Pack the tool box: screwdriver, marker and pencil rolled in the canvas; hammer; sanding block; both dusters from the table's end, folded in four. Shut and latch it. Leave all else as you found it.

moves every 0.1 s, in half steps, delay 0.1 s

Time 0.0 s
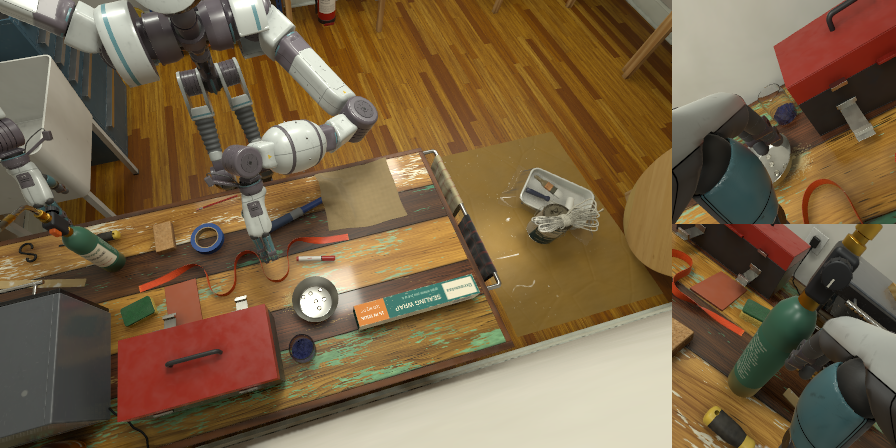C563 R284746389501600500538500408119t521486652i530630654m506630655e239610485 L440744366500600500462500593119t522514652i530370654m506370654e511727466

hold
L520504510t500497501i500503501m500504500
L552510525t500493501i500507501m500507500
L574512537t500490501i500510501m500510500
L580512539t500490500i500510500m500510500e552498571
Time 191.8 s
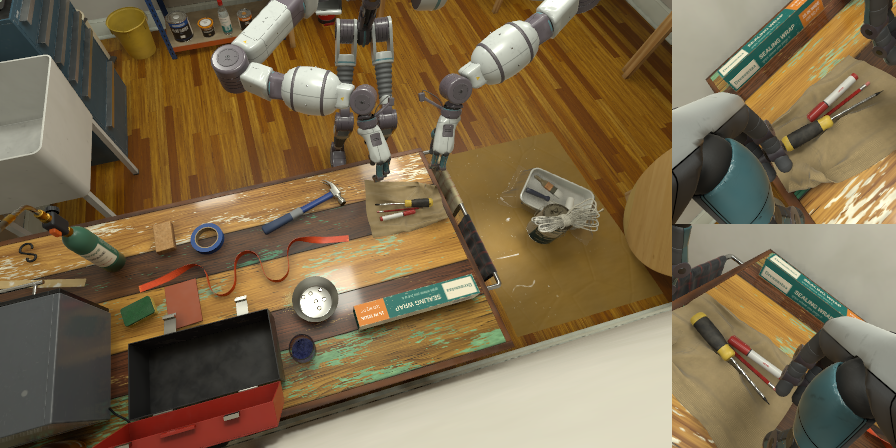C563 R531762444500600500536500407040t521528654i530588655m506588654e409707498 L583762457499600509498491600040t521472653i530412654m506412655e671655535

R500500500 B488465528
B488464528
B489463528
B489464527
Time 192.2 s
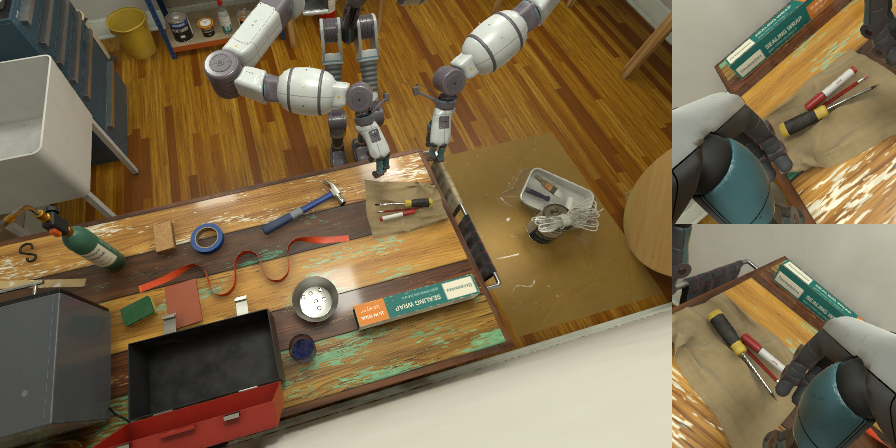C563 R530762448500600500544500410040t521528654i530588655m506588654e403707491 L580762465498600508490492599040t521472653i530412654m506412655e661655550

B490467526
B490470524
B491473521
B492477518
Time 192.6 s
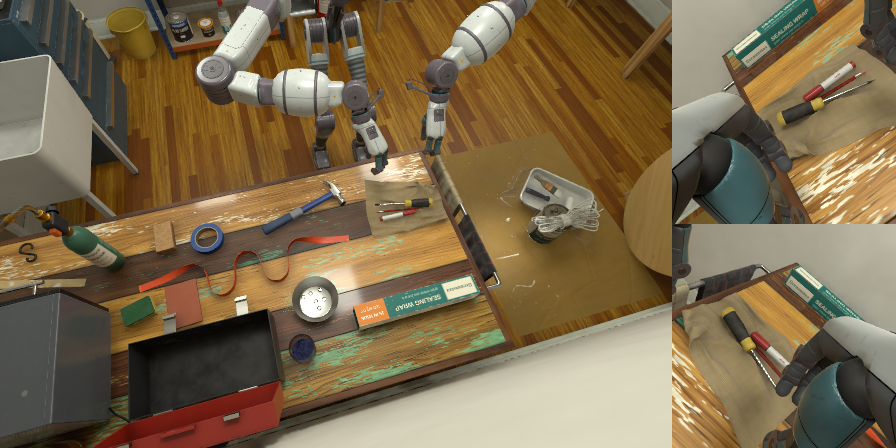C563 R529762451500600500550500414040t521528654i530588655m506588654e399707485 L577762472498600508482491598040t521472653i530412654m506412655e652655563

B494482514
B496487510
B498493506
hold
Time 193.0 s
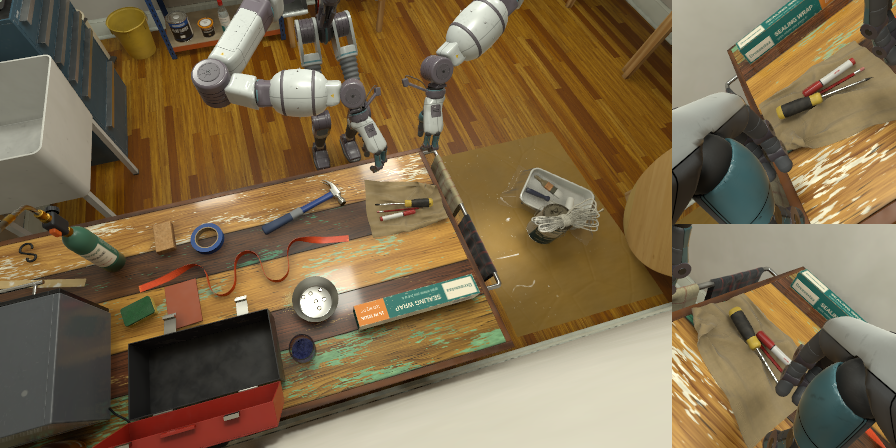C563 R528762453500600500553500415040t521528654i530588655m506588654e398707482 L576762475498600508479492597040t521472653i530412654m506412655e648655569

hold
hold
hold
hold
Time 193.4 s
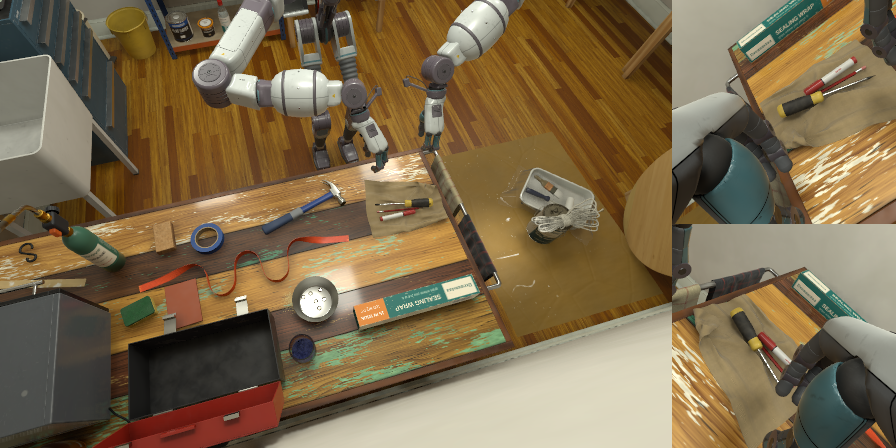C563 R529762453500600500553500415040t521528654i530588655m506588654e398707482 L577762475498600508479491597040t521472653i530412654m506412655e648655569

hold
hold
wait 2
L501500502
L504498502
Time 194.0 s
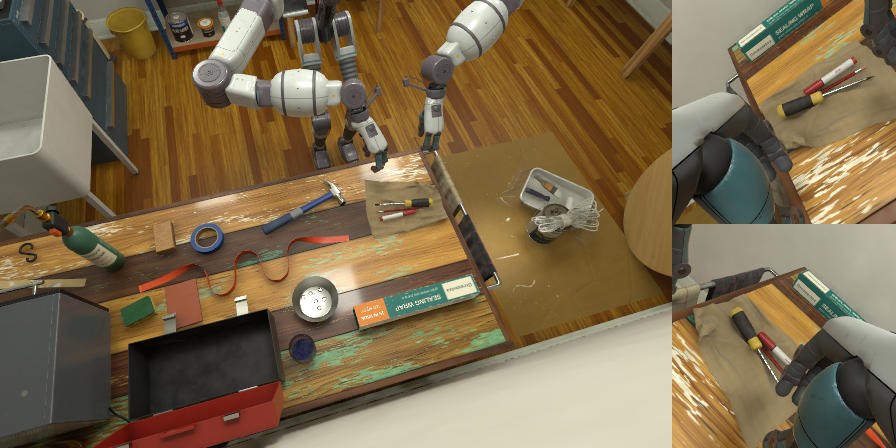C563 R528762453500600500553500415040t521528654i530588655m506588654e398707482 L576762475498600508479491597040t521472653i530412654m506412655e648655569

L510496503500498500500
L512496503500496500500
L515496506498496501500e503490513
L519494508498496501500
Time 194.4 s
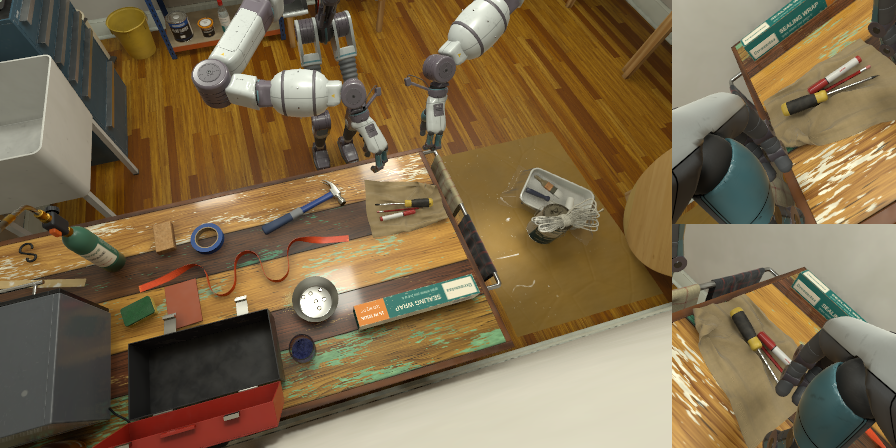C563 R528762453500600500553500415040t521528654i530588655m506588654e398707482 L579761476497600508477492597040t521472653i530412654m506412655e649654571

L523492510500494503500
L524490512500494503500e509492526
L528492514500494503500e505482526
L529490515500492503500e507484530
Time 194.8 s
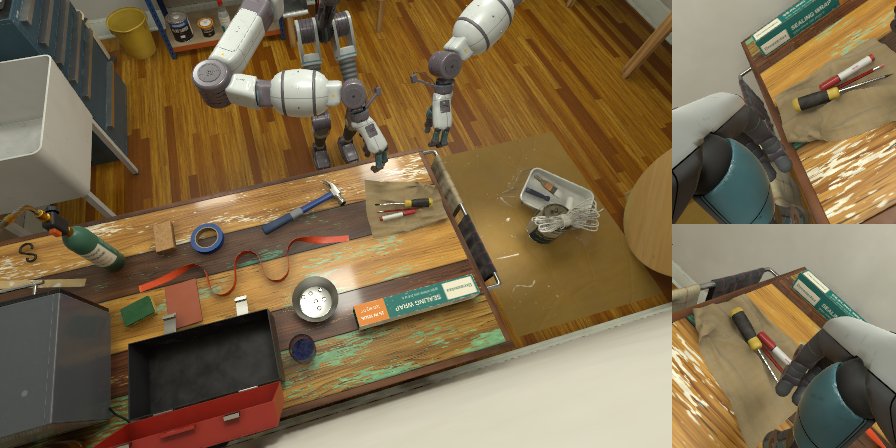C563 R529762453500600500553500415040t521528654i530588655m506588654e398707482 L584759479495600507473492596040t521472653i530412654m506412655e651652577

L533490517500490503500e511492534
L535488519500490503500e511488537
L536488520500490503500e510488540
L536486520498490504500e511488544
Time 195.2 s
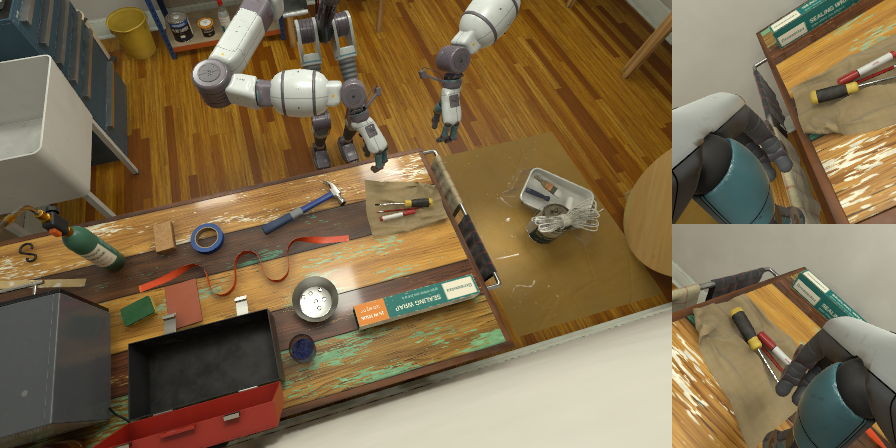C563 R528762453500600500553500415040t521528654i530588655m506588654e398707482 L592757483492600506466492594040t521472653i530412654m506412655e653650585

L537488525498488507500e512492549
L536486528498488507500e512494551
L536488528498488507500e511492554
L535488529499486508500e510496553
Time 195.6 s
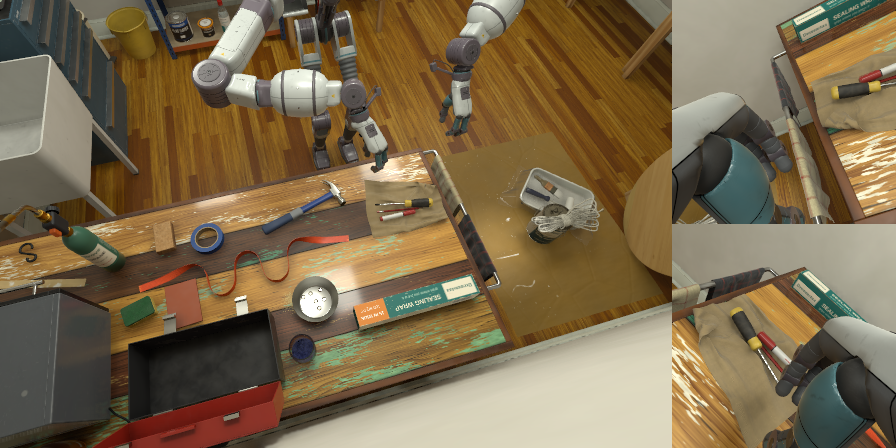C563 R528762453500600500553500415040t521528654i530588655m506588654e398707482 L599754488486599502458492591040t521472653i530412654m506412655e656648597

L532488531497486510500e511498557
L530490533497486510500e512500561
L528492534497486512500e509504561
L523492533497486515500e509510561
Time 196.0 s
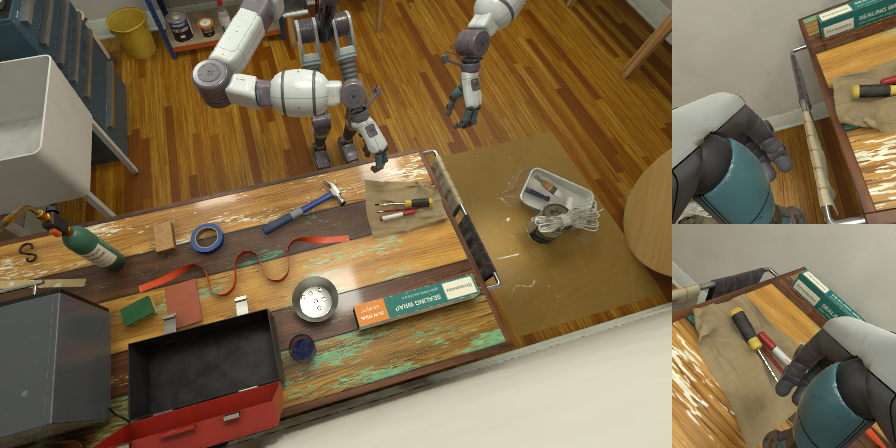C563 R528762453500600500553500415040t521528654i530588655m506588654e398707482 L606752495477597498450490586040t521472653i530412654m506412655e658649610

L517490532495486514500e509514561
L514494532497486515500e510518563
L512496531496486518500e509524561
L507496530495486519500e509528564
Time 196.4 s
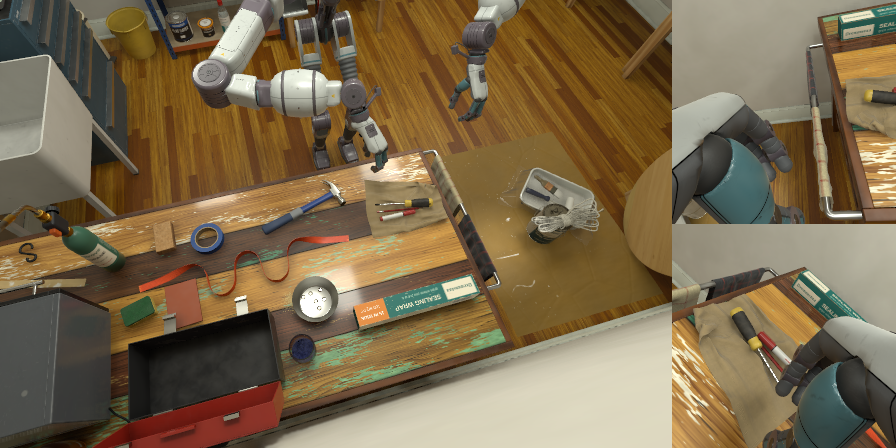C563 R528762453500600500553500415040t521528654i530588655m506588654e398707482 L608750502466594492442486581040t521472653i530412654m506412655e661653624

L503496528493486518500e507536558
L503496523493486518500e508544560
L503496518493486520500e507554558
L507498512491484522500e505566556
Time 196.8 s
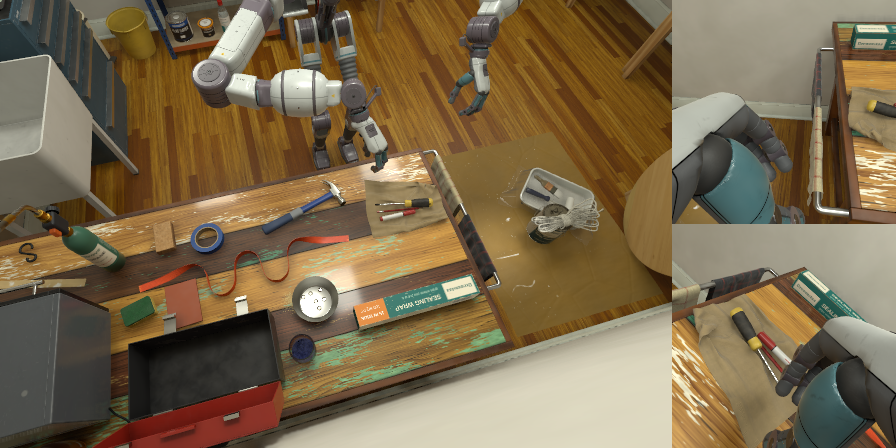C563 R528762453500600500553500415040t521528654i530588655m506588654e398707482 L609749506454587482436482575040t521472653i530412654m506412655e662663637

L512498506490482520500e503574550
L516498498491482517500e504582545
L521500491489482516500e499590538
L525502486490482513500e497590532
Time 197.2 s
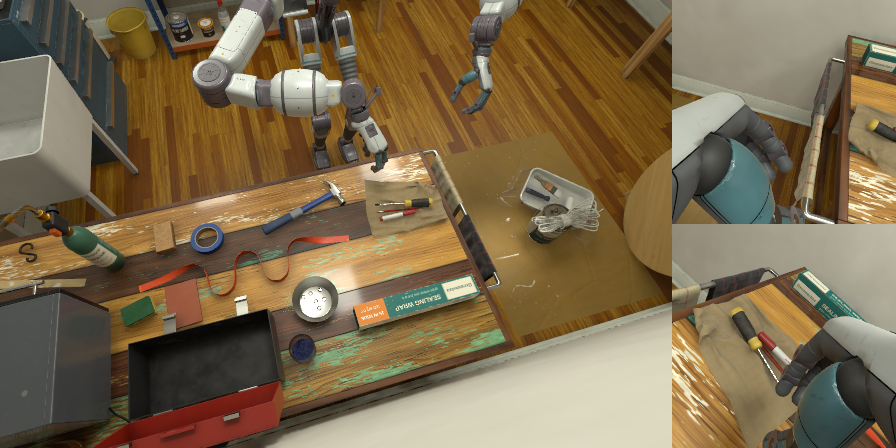C563 R528762453500600500553500415040t521528654i530588655m506588654e398706482 L612748506446578469430478567040t521472653i530412654m506412655e663681647

L522504483491482512500e495594519
L523504480491484512500e494592515
L520508480491484512500e490596510
L517512477493484510500e487600500
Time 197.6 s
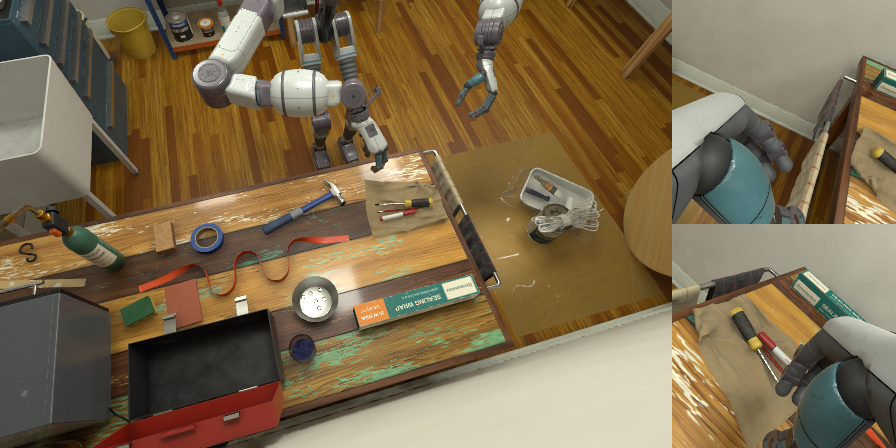C563 R528762453500600500553500415040t521528654i530588655m506588654e398707482 L616749501443571457424475560040t521472653i530412654m506412655e662701651

L511514471493488508500e486602491
L504518466494492505500e484596479
L497522467496498501500e484586472
L489522466499504496500e488570464
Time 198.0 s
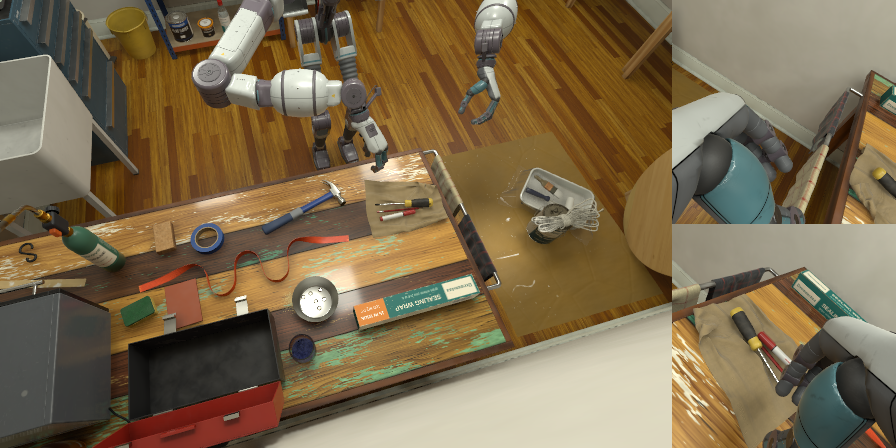C563 R529762453500600500553500415040t521528654i530588655m506588654e398707482 L617752494443566451422474556040t521472653i530412654m506412655e658722647

L484522467501506492500e491554459
L483522468500510487500e493542458
L480522467501512484500e493536458
L477520467502514486500e495530454
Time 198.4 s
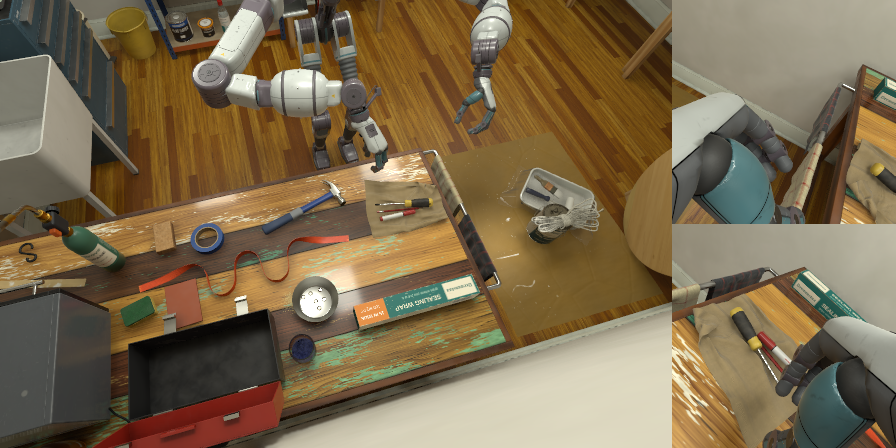C563 R528762453500600500553500415040t521528654i530588655m506588654e398707482 L614757487446571456424480562040t521472653i530412654m506412655e657732637

L477518467502514483500e496524452
L476518468502514483500e496520452
L472514466502516483500e497516450
L472512466504516482500e497512447
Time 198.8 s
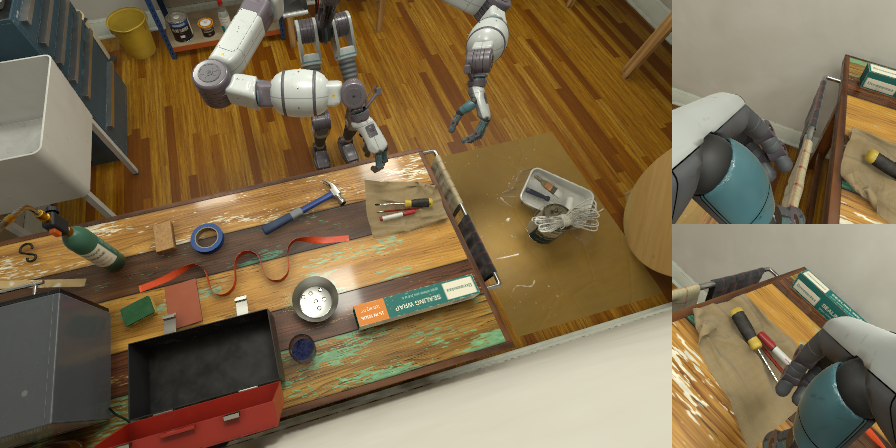C563 R528762453500600500553500415040t521528654i530588655m506588654e398707482 L608761480450579464430488570040t521472653i530412654m506412655e656737626

L472510466501516482500e495510448
L472508466501516482500e495508451
L471506469501516482500e495504448
L471502469501516482500e495500448
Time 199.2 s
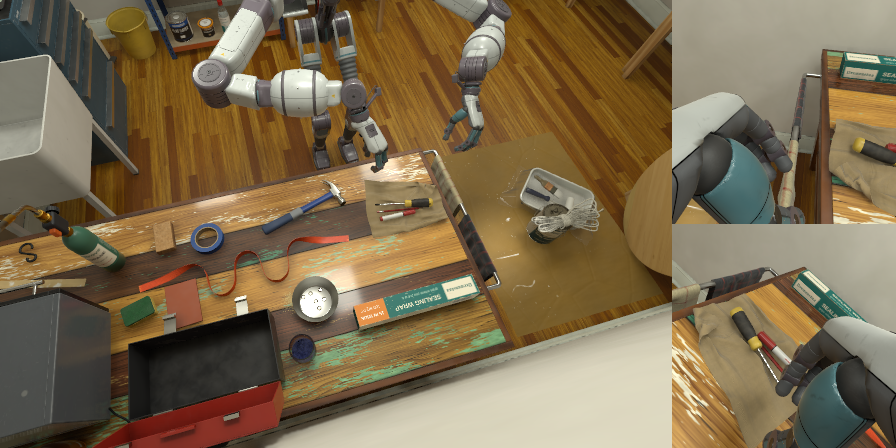C563 R528762453500600500553500415040t521528654i530588655m506588654e398707482 L602763473458586470438496578040t521472653i530412654m506412655e655738615

L471504469503516480500e495500448
L473500468503516480500e495496448
L474500469501514482500e495494451
L477498473501514482500e496492455
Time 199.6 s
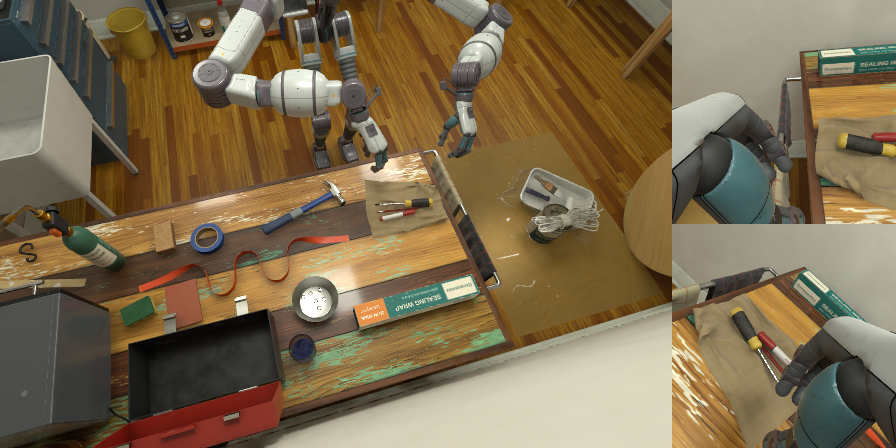C563 R528762453500600500553500415040t521528654i530588655m506588654e398707482 L597764466468592476447504585040t521472653i530412654m506412655e654738604

L476498475501514482500e496492455
L478496474501512482500e496490455
L479496476502512483500e496488458
L480494477501512484500e495486461
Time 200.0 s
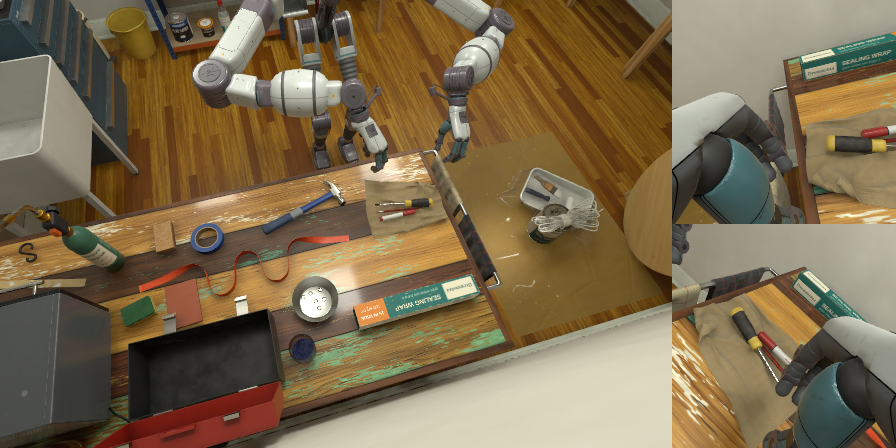C563 R528762453500600500553500415040t521528654i530588655m506588654e398707482 L592764461479596480457509590040t521472653i530412654m506412655e652735594

L481494479501512484500e495486464
L483492481501510484500e496486465
L485492481501510484500e496486468
L488494484502510486500e495486471
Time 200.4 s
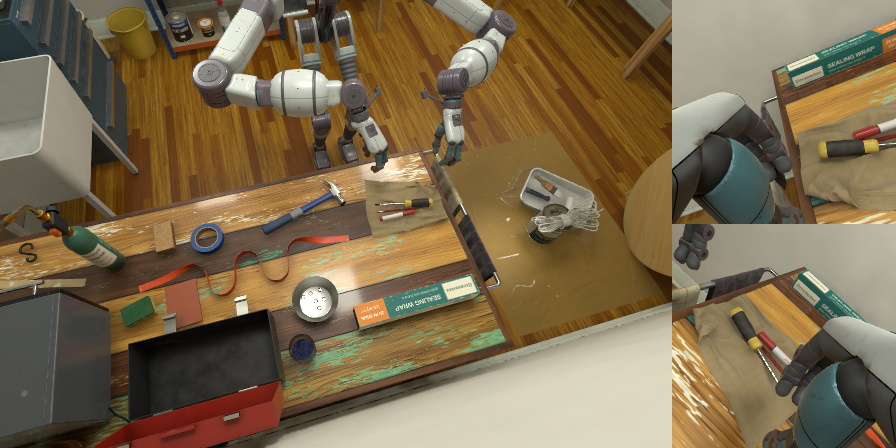C563 R528762453500600500553500415040t521528654i530588655m506588654e398707482 L589762457489598482466513593040t521472653i530412654m506412655e651732586

L488494484500508487500e497486472
L489494486500506487500e496488475
L491494489501506489500e496488478
L491492489500506490500e497490482
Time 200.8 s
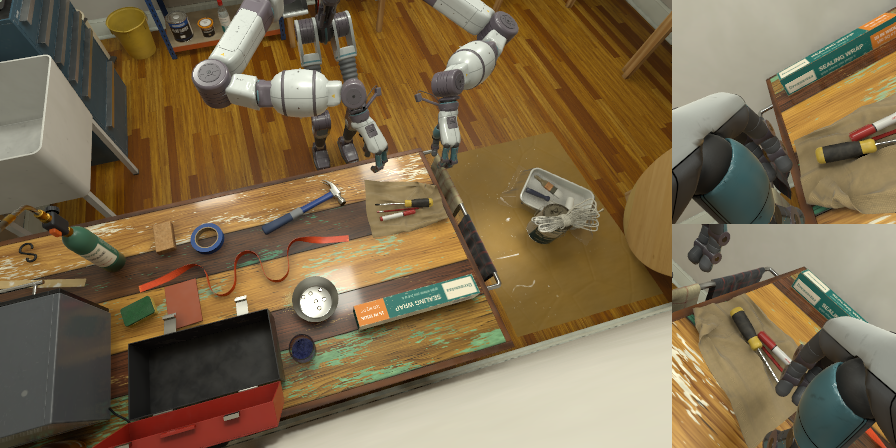C563 R528762453500600500553500415040t521528654i530588655m506588654e398706482 L587761454497598483472516595040t521472653i530412654m506412655e650729581

L493494490500506493500e498490484
L496496491500504493500e499490486
L497496492501504494500
L496496495501502494500
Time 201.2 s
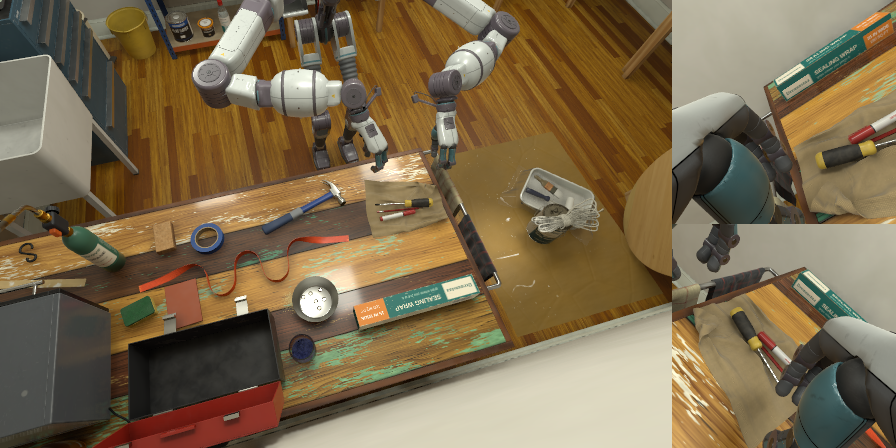C563 R528762453500600500553500415040t521528654i530588655m506588654e398707482 L586760452502599483477517596040t521472653i530412654m506412655e650728577

L498498497
L499500498500502497500
hold
hold
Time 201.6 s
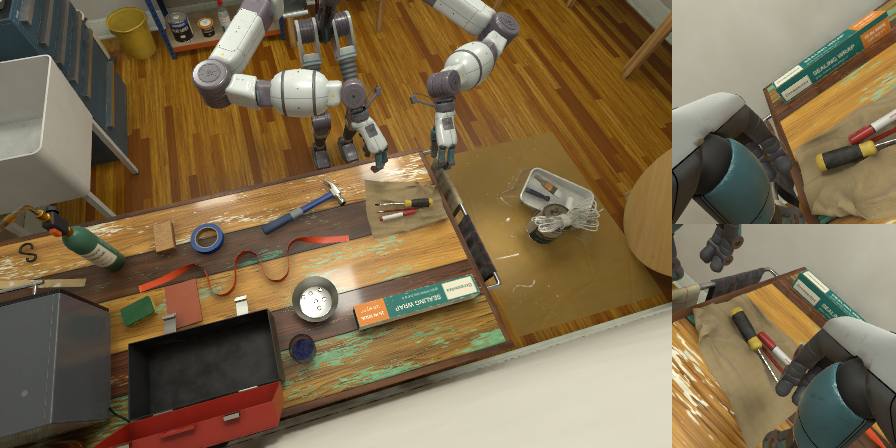C563 R528762453500600500553500415040t521528654i530588655m506588654e398707482 L586760451504598483478517596040t521472653i530412654m506412655e650727576

R504512495492504496500t500503500i500497500m500499500 L500512490496500498500t500497500i500501500m500502500
R507526487485508494500t500507500i500494500m500495500 L500526477490500497500t500494500i500504500m500506500
R509534486482510493500t500510500i500491500m500492500 L499534473490502497500t500491500i500508500m500509500
R511532484480510493500t500511500m500490500 L501532472489502496500t500490500i500510500m500510500e493512498
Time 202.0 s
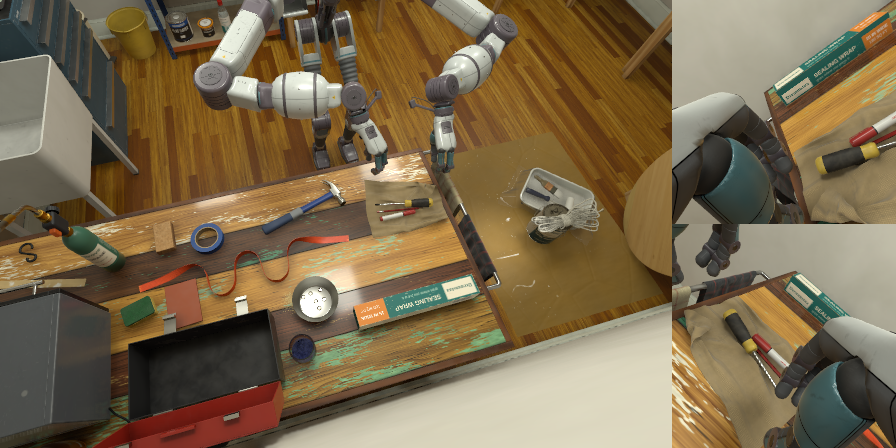C563 R530766450503600491549491413028t522534654i530582655m506583654e398711483 L586764447505598479479522595029t521466653i530416654m506417655e648731576

R509532486480510493500t500504500i500494500m500495500 L502530473489502496500t500497500i500509500m500505500e492516499
R509532486481508492500t500504500i500495500m500495500 L502530476489500496500t500497500i500504500m500505500e490522500
R509534486481508492500t500504499i500496499m500499500 L502532476488500497500t500499500m500501500e490524500
R509532486480510493500t501514496i500491497m500495498 L501532474488502497500t501492498i500504499m500503499
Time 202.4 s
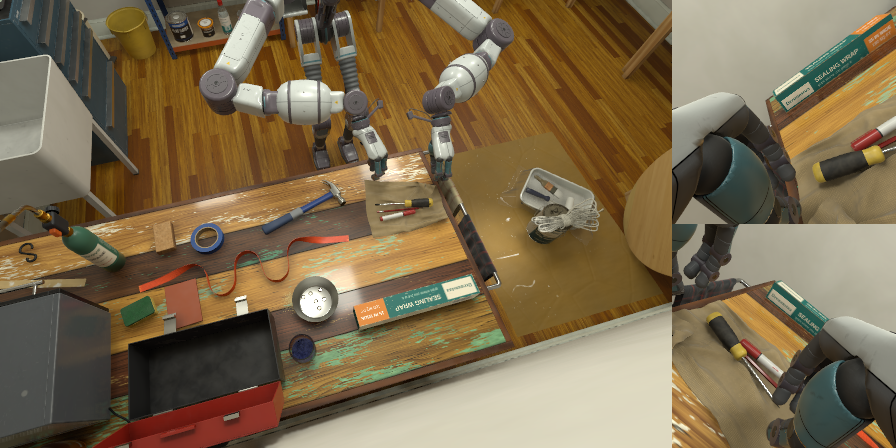C563 R532773446508597477542476412014t522541653i530575655m506576654e400719484 L586770441508595471480531593017t521461653i530424654m506424655e646734575

R509534486480510493500t500501500i500499500m500498500 L501534474489502496500t500499500i500501500m500501500
R509534486481510492500t500504499i500497500m500498500e512534506 L502530476489500496500t500499500m500501500
R506530488488506494500t499494502i500503501m500501501 L501530484493500498500t501490497i500506498m500504498
R502526493m500500501 L501530492t500501500i500500501m500501500
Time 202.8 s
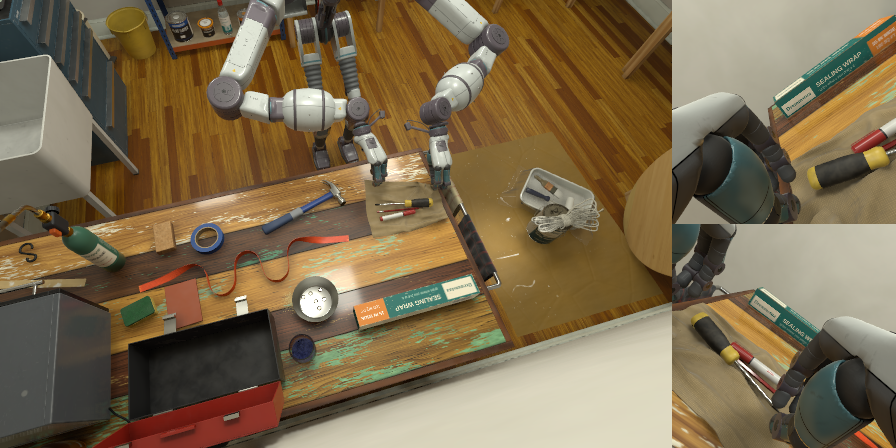C563 R534780443511593464534463414006t522546652i530571654m506574654e403726485 L586777436510593464482537591009t522456652i530427654m506427654e643740575

R502524496 L501528494t500499500i500501500m500501500
R502524496t500498500 L499528496t500493498i500505498m500503499
R501524494 L502530496t499502501i500499500m500499500
R501524494 L504530495
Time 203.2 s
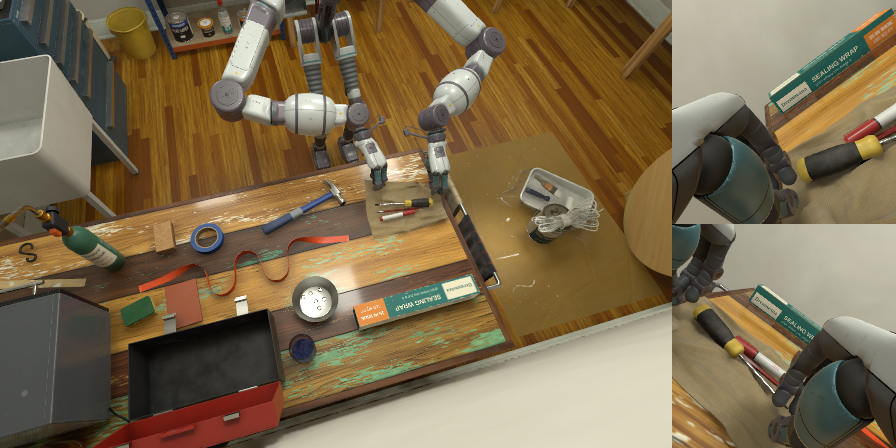C563 R534785442511593464534463414012t521542653i530574654m506574655e404729486 L587784435510593464482537591002t522452651i530431653m506429653e642743575

R501524494 L502528496i500495502m500497501e497506500
R501522494 L500526497t500503501
R500514497 L502516499
hold
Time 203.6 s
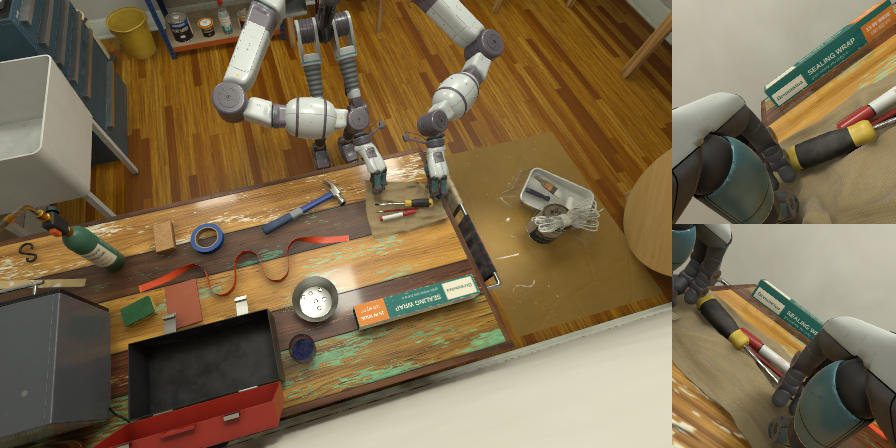C563 R534789441511593464534462414011t521543653i530574654m506574655e404731487 L587788434510593464482537591010t521456653i530426655m506426654e641744575

hold
Rt500498501 L500506497t500504501
L500506500
Rt501497501 L500506510t500505501
L499506521
Rt501496501 L497506530
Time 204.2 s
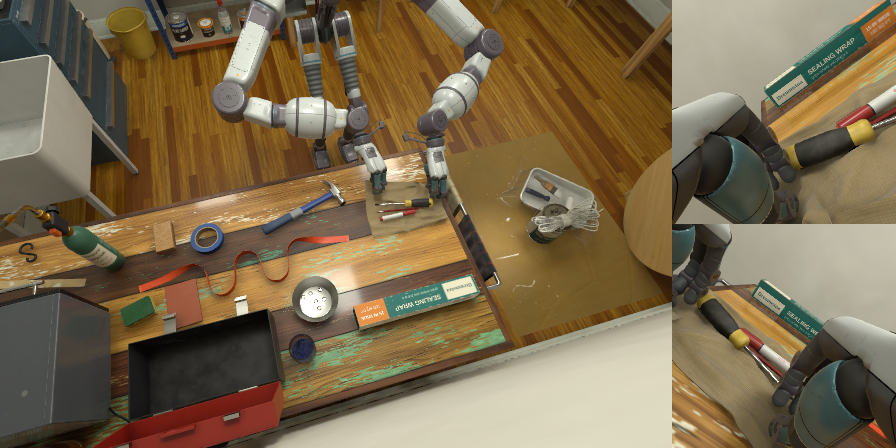C563 R534789441511593464534463414010t521543653i530574654m506574655e404731487 L587788436510593464482537591009t521456652i530426655m506426654e642744577

L497506530t500506502
L497506530t500507502
Rt501496501 L497506530t500508502
L497506530e510494520
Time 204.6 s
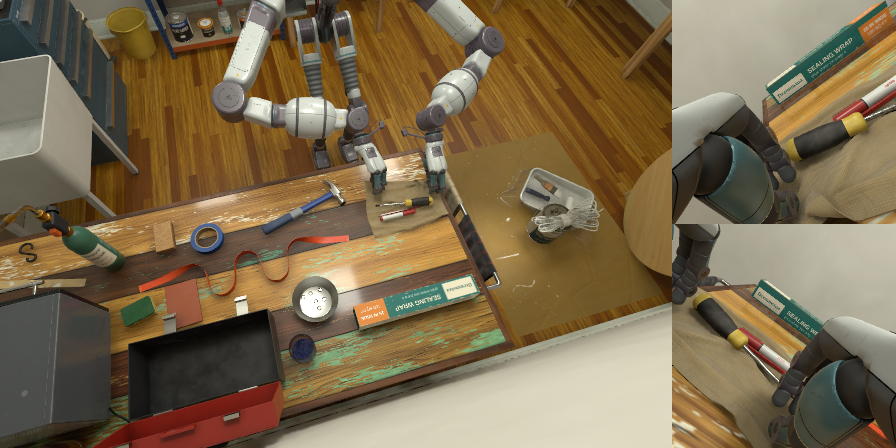C563 R534789441511593464534463414011t521543653i530574654m506574655e404731487 L586788442510593464482538591010t522456653i530426655m506426654e644745581

Rt501495501 L497506530t500508502
L497506530t500509502
L497506530
L497508530
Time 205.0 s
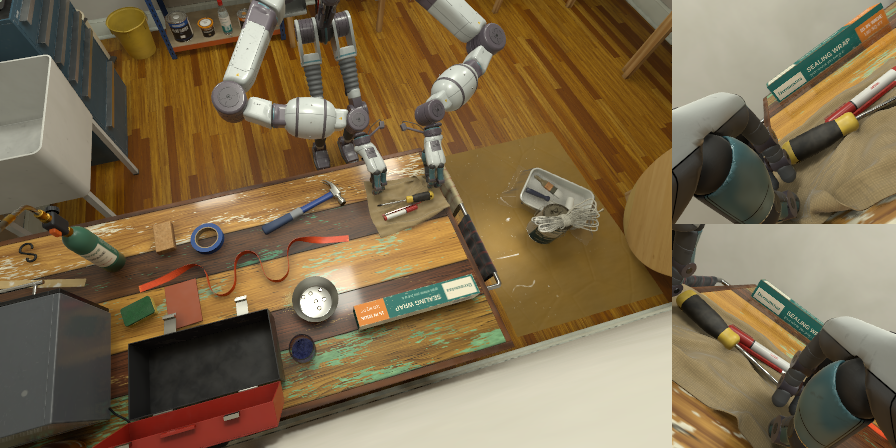C563 R534789441511593464534462414011t521543653i530574654m506574655e404731487 L585788448510593464482538591011t522457653i530426655m506426654e646744586

Rt500495501 L497508530t499509502
L497508530
Rt501494501 L497508530
L497508530e510494520
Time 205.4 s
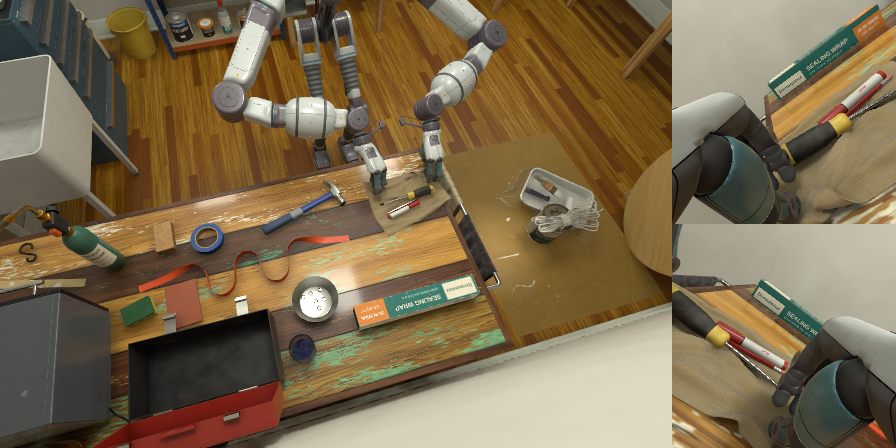C563 R534789441511593464534462414011t521542653i530574654m506574655e404731487 L585788454510593463482538591012t522458653i530426655m506426654e647744590

L496508531t498509501
L496508531
Rt501494502 L497508530
L497508530
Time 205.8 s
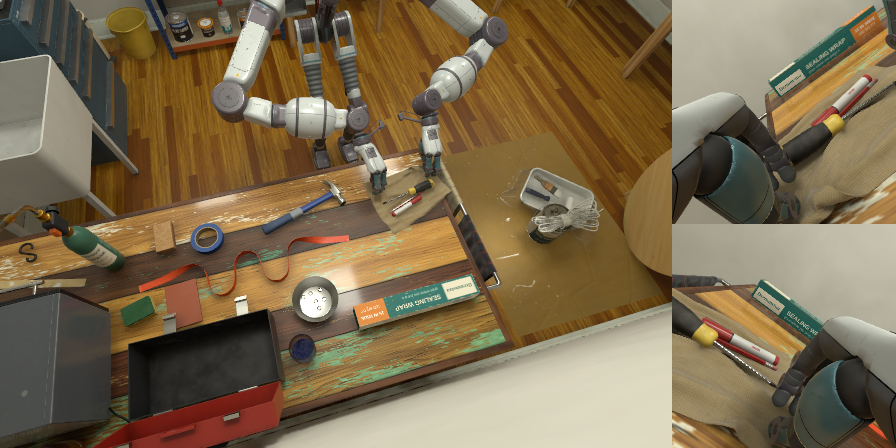C563 R534789440511593464534462414011t521542653i530574654m506574655e404731487 L584788461510593464482538591012t521458653i530426655m506426654e649743594

L497508530
L499508518
L500508507
hold
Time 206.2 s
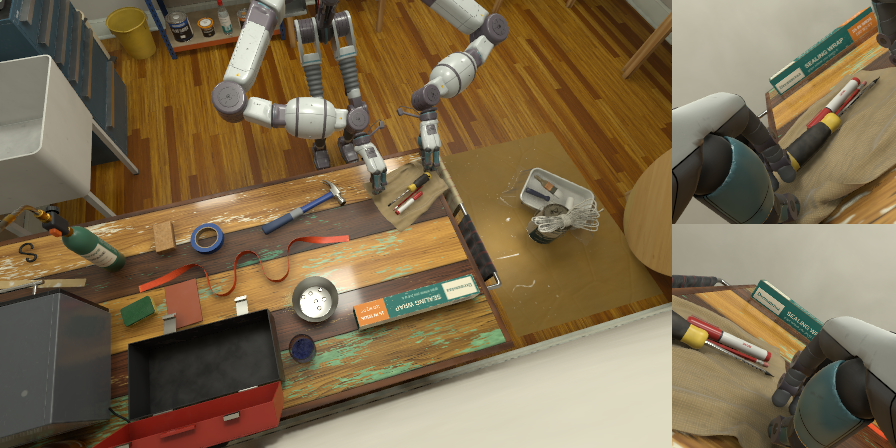C563 R534788440511593464534462414011t521542653i530574654m506574655e404731487 L584788465510593464482538591012t521459653i530426655m506426654e650742597

hold
hold
hold
hold
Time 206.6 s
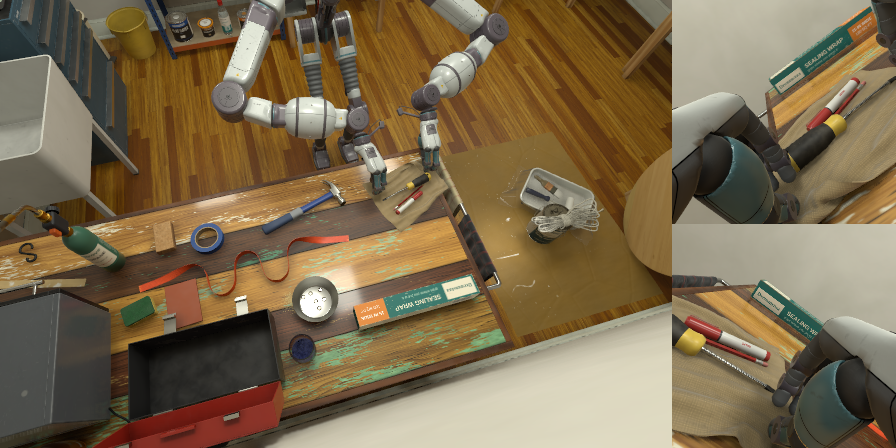C563 R534788440511593464534462414011t522542653i530574654m506574655e404731487 L584788465510593464482538591012t521458653i530426655m506426654e650742597

Rt500493501 Lt500508502
hold
L500496500t500512502i500496500m500496500
Rt500493502 L500474500t500517502i500493500m500492501e506484495
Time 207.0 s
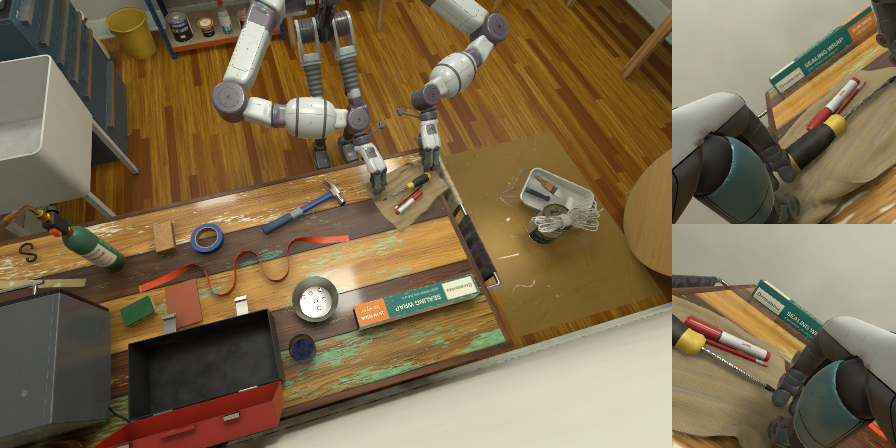C563 R534788440511593464534462414012t521542653i530574654m506574655e404731487 L584788465510593464482537591013t521459653i530426655m506426654e650742597

L500454500t500517501i500492500m500492501e510476493
L500444500t500504499m500495500e511474491
L512450496502506499500t500493499i500500499m500500499
L535468486508518497500t500494499i500498500m500498500
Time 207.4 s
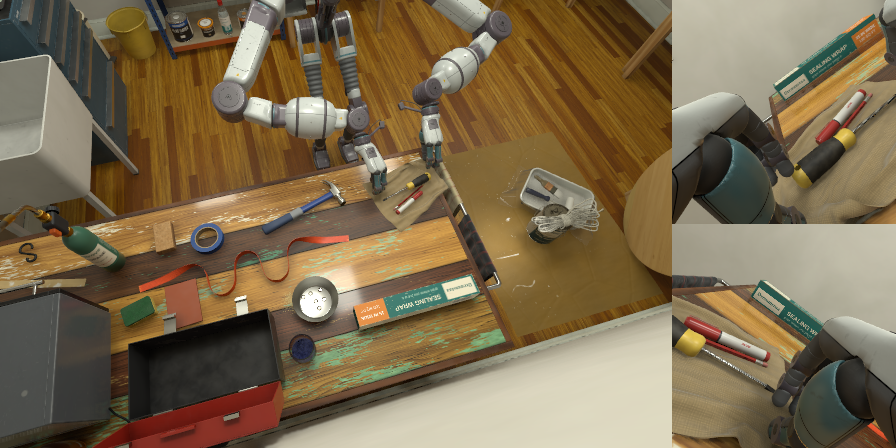C563 R535788440511593464534462414012t521542653i530574654m506574655e404731487 L584778466510593464482537591036t521474654i530417655m506417655e653736596

L554480479511526494500t500500499i500494500m500494500
L559484478512530496500
L559486478512530496500
L559486478510530497500
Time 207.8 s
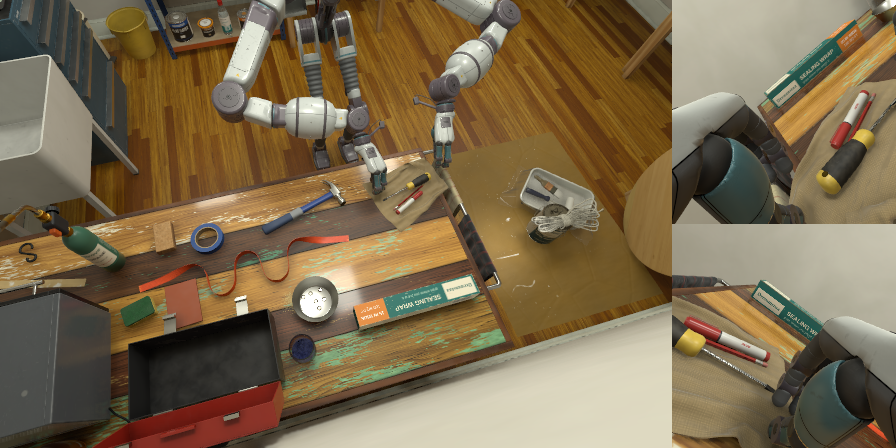C563 R535788440511593464534462414012t521542653i530574654m506574655e404731487 L594774462508595470502530595039t521472653i530412655m506412654e658725599

L559484478510530497500
L561484478511530494500
L559484478511530494500e510450490
L559486478512528496500
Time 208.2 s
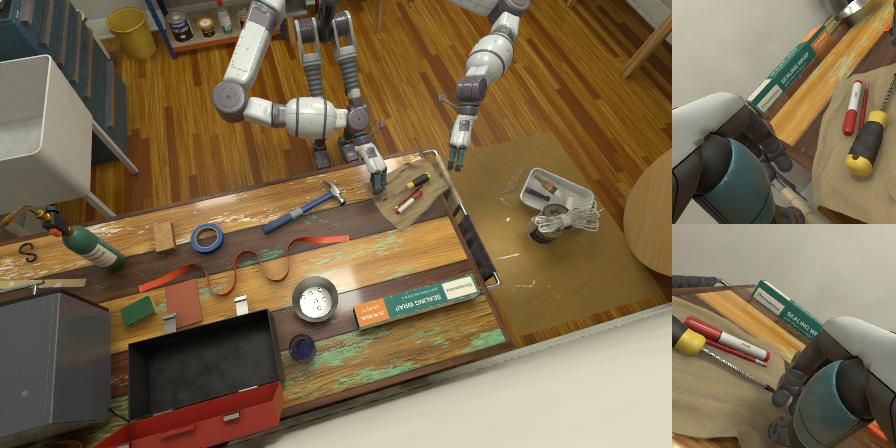C563 R535788440511593464534462414012t521542653i530574654m506574655e404731487 L607770457506597476525522594040t521472653i530412655m506412654e660714598

L559486478512528496500
L557488479512530496500
Rt501493501 L545488483508524497500
L521494489504512499500
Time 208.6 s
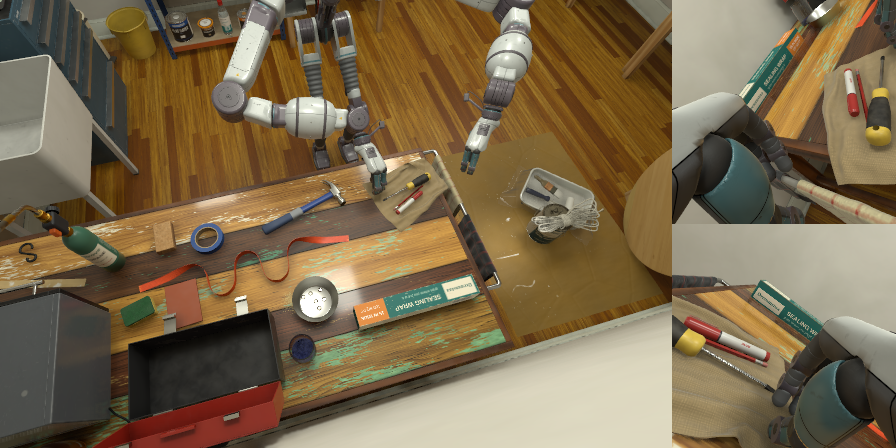C563 R535788440511593464534462414012t521542653i530574654m506574655e404731487 L619767453505598483545513588040t521472653i530412655m506412654e660710593

hold
hold
hold
R490506507 L481498512501492502500t500503500i500497500m500498500
